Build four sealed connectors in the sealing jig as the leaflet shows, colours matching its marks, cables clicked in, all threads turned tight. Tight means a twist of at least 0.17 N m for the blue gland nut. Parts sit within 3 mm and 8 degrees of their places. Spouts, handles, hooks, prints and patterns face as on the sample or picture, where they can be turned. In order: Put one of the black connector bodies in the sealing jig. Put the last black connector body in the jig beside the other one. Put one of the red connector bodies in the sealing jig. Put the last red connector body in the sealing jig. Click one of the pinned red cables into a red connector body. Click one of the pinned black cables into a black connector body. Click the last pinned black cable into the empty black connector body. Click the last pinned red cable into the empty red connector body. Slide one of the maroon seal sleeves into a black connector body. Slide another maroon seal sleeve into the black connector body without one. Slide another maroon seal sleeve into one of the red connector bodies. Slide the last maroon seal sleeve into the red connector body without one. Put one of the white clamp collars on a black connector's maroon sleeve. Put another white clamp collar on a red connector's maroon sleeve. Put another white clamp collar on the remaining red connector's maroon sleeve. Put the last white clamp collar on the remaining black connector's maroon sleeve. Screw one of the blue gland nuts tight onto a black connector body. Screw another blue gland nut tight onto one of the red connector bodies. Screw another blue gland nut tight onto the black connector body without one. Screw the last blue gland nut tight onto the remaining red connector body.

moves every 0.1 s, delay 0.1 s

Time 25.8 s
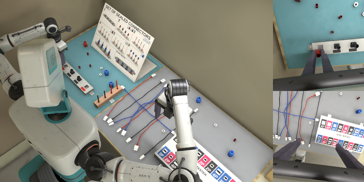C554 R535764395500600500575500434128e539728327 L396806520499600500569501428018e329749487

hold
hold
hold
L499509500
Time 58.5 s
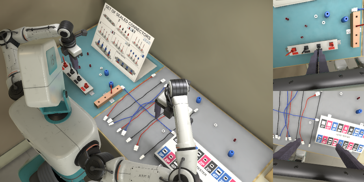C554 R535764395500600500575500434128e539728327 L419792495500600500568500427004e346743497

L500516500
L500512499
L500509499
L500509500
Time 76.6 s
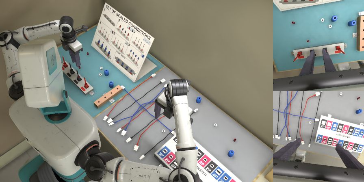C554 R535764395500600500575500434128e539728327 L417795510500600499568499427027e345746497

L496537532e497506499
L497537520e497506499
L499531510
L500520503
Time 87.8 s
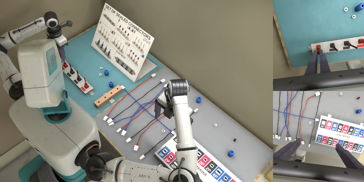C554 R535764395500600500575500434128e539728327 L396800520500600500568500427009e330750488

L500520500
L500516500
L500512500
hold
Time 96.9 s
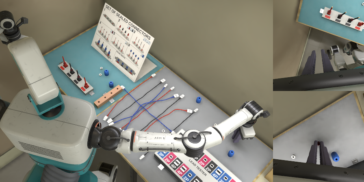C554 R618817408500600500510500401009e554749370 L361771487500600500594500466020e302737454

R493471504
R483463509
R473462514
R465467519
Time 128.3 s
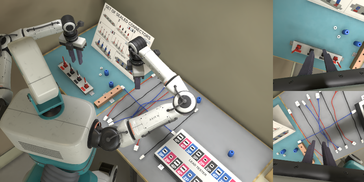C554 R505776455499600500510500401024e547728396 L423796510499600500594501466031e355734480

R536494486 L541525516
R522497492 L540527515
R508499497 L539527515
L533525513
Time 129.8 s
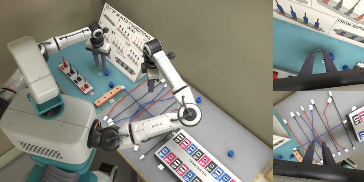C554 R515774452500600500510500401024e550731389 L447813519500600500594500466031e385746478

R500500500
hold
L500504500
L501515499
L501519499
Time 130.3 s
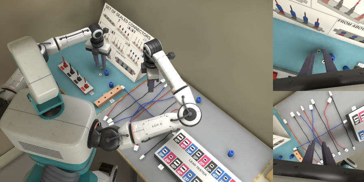C554 R515774452500600500510500401024e550731389 L447817519500600500594500466031e385747478

L501512499
hold
hold
L499500500500500500479
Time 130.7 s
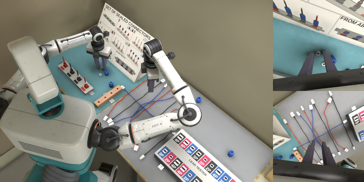C554 R515774451500600500510500401024e550731389 L447819519500600500594500466031e385749478

hold
hold
hold
L500499500
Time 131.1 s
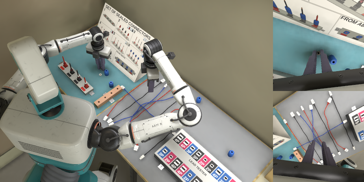C554 R515774452500600500510500401024e550731389 L447819519500600500594500466014e384749478

L494490501
L486479501
L473473502
L462472501499500500500
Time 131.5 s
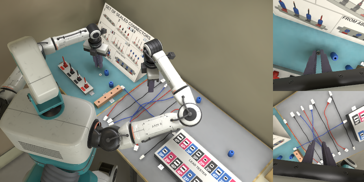C554 R515774451500600500510500401024e550731389 L441812519500600501594500466014e377745480

L456473502e455483505
L454475502e456483502
L453476501
L453476501
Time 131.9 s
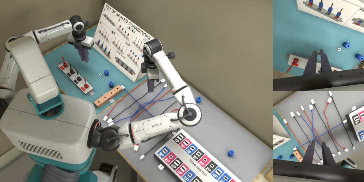C554 R515774452500600500510500401024e550730389 L418799520500600500594500466014e356738481

L453478502
L453480502
L459484502
L468490502e477495493
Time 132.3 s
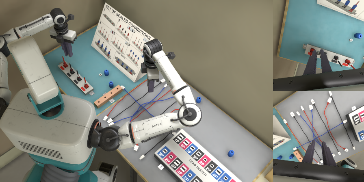C554 R515774451500600500510500401024e550731389 L401791520501600500594499466014e340736478

L481495501e487495495
hold
hold
hold
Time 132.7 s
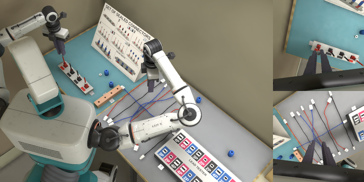C554 R515774452500600500510500401024e550731389 L396790520500600500594500466014e336734476

L500508499
L500515497
L500517498
L500516500
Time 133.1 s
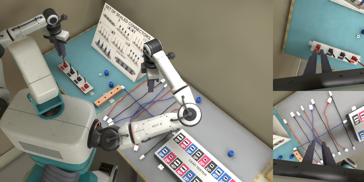C554 R515774452500600500510500401024e550731389 L396796520500600500594500466014e335737477

L499520500
L499525500
L500523500
L501517500
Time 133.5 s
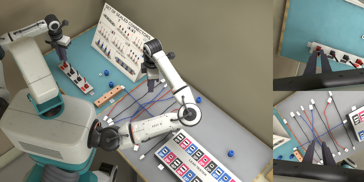C554 R515774452500600500510500401024e550731389 L396805520500600500594500466014e334741477

L500509500
L500503500
hold
hold
L500501500500500500517
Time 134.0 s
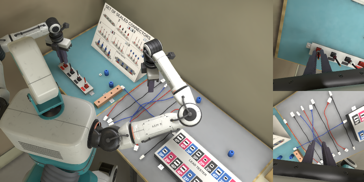C554 R515774451500600500510500401024e550731389 L396807520500600500594500466014e334742477

hold
hold
hold
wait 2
L500491500500504500500
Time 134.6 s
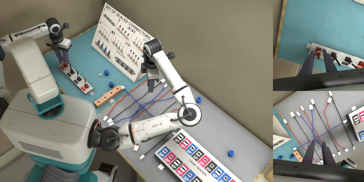C554 R515774452500600500510500401024e550731389 L396807520500600500594500466031e334742477

L500476500500511500500
L503466499500515500500e504483498
L506466498500516500500
L518475495500516500500
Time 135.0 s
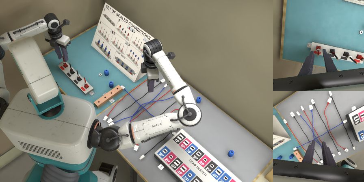C554 R515774452500600500510500401024e550731389 L397796519500600500587500451031e336737477

L534487491500516500500
L546498488500516500500
L551506486500516500500e539498506
L552510486500516500500
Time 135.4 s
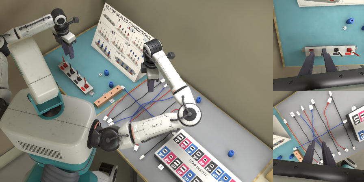C554 R515774452500600500510500401024e550731389 L413792515500600500572500431031e350735480

L551514487501516500500
L549519487501516500500
L547523487500516499500
L541525489500516499500
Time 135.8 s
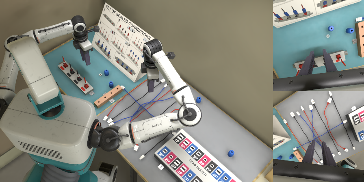C554 R515774452500600500510500401024e550731389 L435799510499600500553500415031e369739480

L531524492500516500500e527510496
L519517496501513500500
L507507499
L501502500500501499500
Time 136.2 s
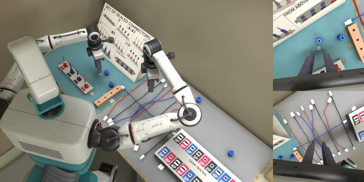C554 R515774452500600500510500401024e550731389 L447807507499600500534500406031e377742479

hold
hold
L500511500
L500523500
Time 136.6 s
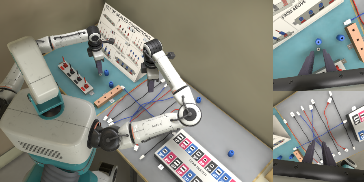C554 R515774451500600500510500401024e550731389 L447808507500600500534500406031e377743480

L500527500
L500523500
L500513500
hold
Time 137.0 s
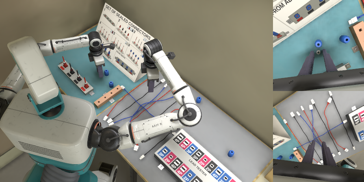C554 R515774452500600500510500401024e550731389 L447819507500600500534500406031e377749480

L500500500
hold
L500500500500500500479
hold
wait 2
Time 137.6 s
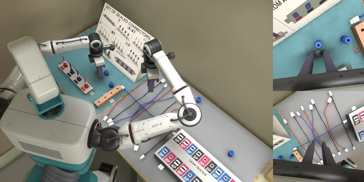C554 R515774452500600500510500401024e550731389 L447819507500600500534500406018e377749480

hold
hold
L500498500
L500487500
L498475500
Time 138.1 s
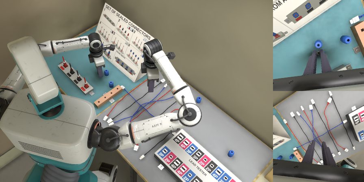C554 R515774452500600500510500401024e550731389 L447818507500600500534500406014e377748480

L490470501e488482500
L480470501e481481502
L470472501e471484503
L462474501
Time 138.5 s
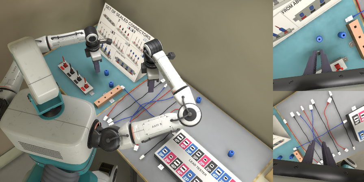C554 R515774452500600500510500401024e550731389 L441805507500600500534500406014e368740481

L458476501
L456478501
L456480501
L457482501e463492494
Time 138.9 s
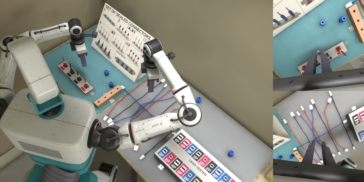C554 R515774451500600500510500401024e550731389 L420794507501600500535500406014e350736480

L464487501e469493493
L473494501
L486498501
L496499500
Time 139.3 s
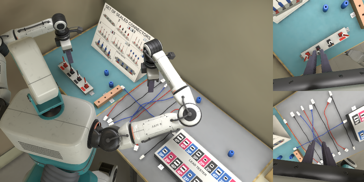C554 R515774452500600500510500401024e550731389 L408790508500600500534500406014e340735478

hold
hold
L500508500
L500516500
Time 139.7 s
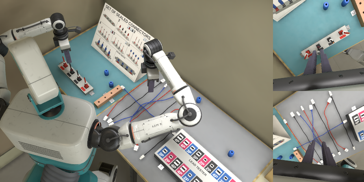C554 R515774452500600500510500401024e550731389 L408790508500600500534500406014e340735478

L499517500
L500515500
L500520500
L500525500
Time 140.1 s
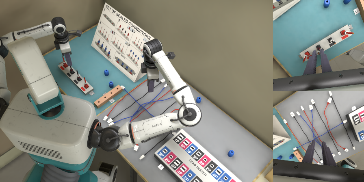C554 R515774451500600500510500401024e550731389 L407798507500600500534500406014e339739478

L500523500
L500517501
L500509500
hold
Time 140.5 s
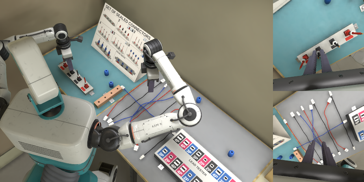C554 R515774451500600500510500401024e550731389 L407806508500600500534500406014e338743479

hold
L500501500500500500528
hold
hold
hold
